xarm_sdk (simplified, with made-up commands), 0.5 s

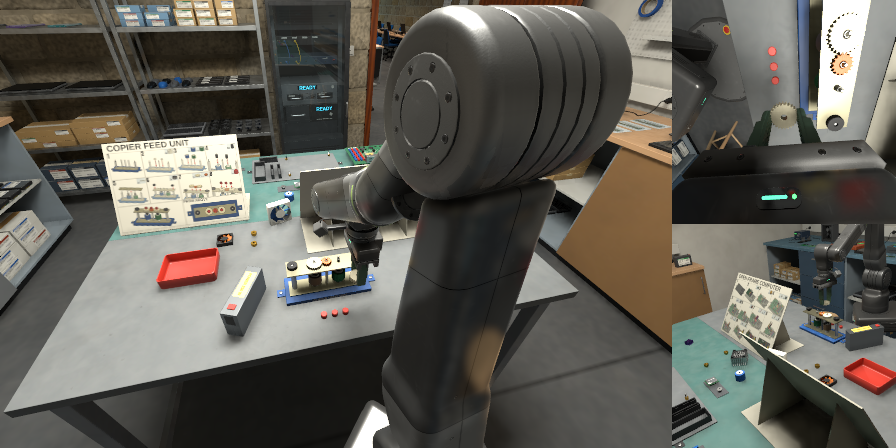R 331 253 120, 0 1 -100, 71 71 1, 36. Base. Camera -97 46 625, 67 42 -60, 53 -85 0
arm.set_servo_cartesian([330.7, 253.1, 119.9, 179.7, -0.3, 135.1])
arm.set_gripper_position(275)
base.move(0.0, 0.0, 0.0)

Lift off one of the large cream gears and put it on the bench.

arm.set_servo_cartesian([325.0, 238.8, 20.7, 180.0, -0.1, 135.1])
arm.set_gripper_position(2)
base.move(0.0, 0.1, 0.0)
